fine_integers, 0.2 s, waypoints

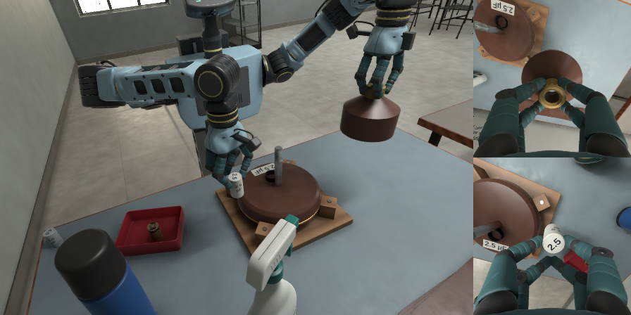R 515 -107 1087, 1 -1 -100, 43 -90 1, 23, tips 19 -17 129, 19 22 130, -19 3 129, -19 -6 129. L 508 261 1209, -1 0 -100, -33 94 0, 15, tips 19 15 130, 19 -16 130, -19 -16 130, -19 16 130. Base. Camera 958 -211 1459, -78 22 -58, 33 94 -9
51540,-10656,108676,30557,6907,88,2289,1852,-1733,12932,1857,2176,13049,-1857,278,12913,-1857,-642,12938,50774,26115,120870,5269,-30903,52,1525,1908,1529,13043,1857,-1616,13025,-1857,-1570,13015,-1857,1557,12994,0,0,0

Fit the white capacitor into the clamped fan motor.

47795,-5671,112928,30587,6918,-14,789,1853,1045,11448,1857,-2197,10249,-1857,-3311,9670,-1857,3076,9793,50745,26093,120923,5269,-30910,38,12,1665,2,12420,2257,1087,11625,-1457,986,11714,-1457,-1146,11417,-20,-13,-1
